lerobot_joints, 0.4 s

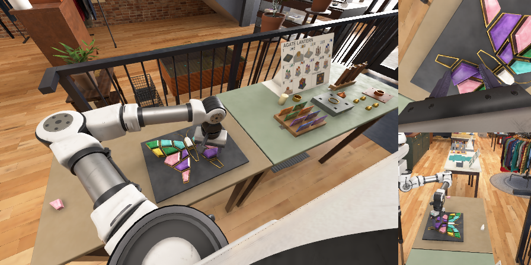R joints -31 96 91 131 86 85 115, 536 -204 51, -1 1 -100, 57 82 0, 65. Torso joints 627. Base. Camera 241 -31 574, 59 -26 -76, -40 -92 0
{"j1.pos": -31.0, "j2.pos": 95.8, "j3.pos": 91.4, "j4.pos": 131.3, "j5.pos": 86.0, "j6.pos": 85.4, "j7.pos": 114.8, "grip.pos": 59, "t1.pos": 626.8, "forward.pos": 0.0, "left.pos": 0.0, "turn_left.pos": 0.0}

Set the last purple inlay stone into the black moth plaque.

{"j1.pos": -30.9, "j2.pos": 95.0, "j3.pos": 93.4, "j4.pos": 131.3, "j5.pos": 88.1, "j6.pos": 84.4, "j7.pos": 114.6, "grip.pos": 48, "t1.pos": 626.8, "forward.pos": 0.0, "left.pos": 0.2, "turn_left.pos": 0.0}
